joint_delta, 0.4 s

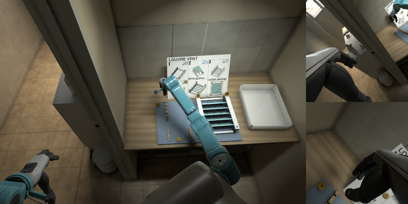R joints 57 34 -8 71 15 -86 24, 627 -487 172, 0 0 -100, 84 -55 0, 34, tips 15 22 124, 21 72 125, 4 71 125. L joints 125 37 -47 81 95 -115 19, 434 218 578, 0 0 -100, -82 57 0, 96, tips 15 12 123, 21 -106 124, 4 -106 125. Torso joints 295. Base. Camera 73 108 1216, 43 -38 -82, -71 -70 -4

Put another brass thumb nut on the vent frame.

R458448480417464628528501t500500500i501500500m500500500 B500500500
